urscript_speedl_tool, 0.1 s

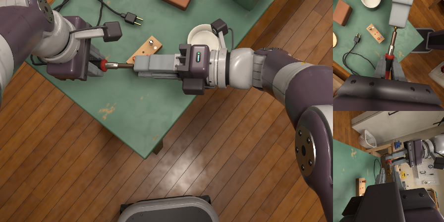R -40 664 188, -97 22 8, -21 -97 11, 20. L -132 681 197, 24 97 1, -8 2 -100, 19. Camera 824, 0 99 16, 100 0 0

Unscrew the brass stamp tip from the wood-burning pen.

speedl(in_tool([0.000, 0.000, 0.000, -0.01, -0.02, 2.11]), a=5) # right
rq_move(201) # right
speedl(in_tool([0.000, 0.000, 0.000, 0.00, 0.00, 0.00]), a=5) # left
rq_move(255) # left
